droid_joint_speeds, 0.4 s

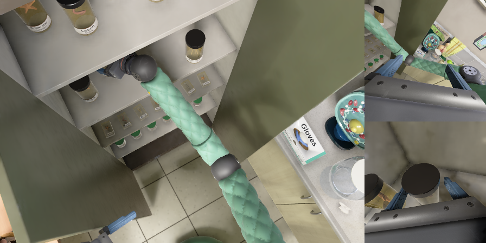R joints 49 10 -16 84 -144 68 -11, 1060 -108 98, 75 46 -47, 53 -85 0, 92. L joints 63 32 -26 144 -87 73 39, 449 5 349, 10 -92 -38, -92 -23 32, 110. Torso joints 873. Camera 462 -98 1126, 23 -13 -96, -49 -87 0

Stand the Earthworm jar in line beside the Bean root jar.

[0.02, -0.01, -0.01, -0.04, 0.00, -0.02, -0.01, 0.16, 0.00, 0.00, 0.00, 0.00, 0.00, 0.00, 0.00, 0.00, 0.000]
